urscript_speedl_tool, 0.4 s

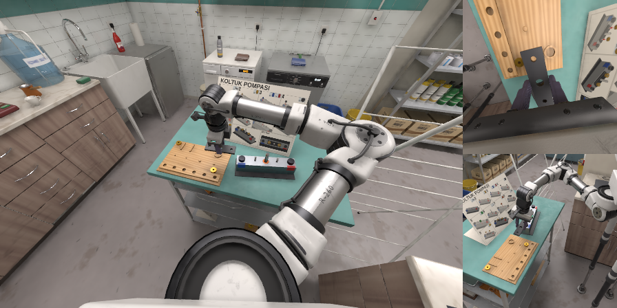R -44 446 431, 3 99 13, 20 -14 97, 36. Camera 1454, 0 75 66, 100 0 0

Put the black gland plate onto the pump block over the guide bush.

speedl(in_tool([-0.234, 0.029, -0.036, 0.16, 0.02, -0.15]), a=5)
rq_move(255)
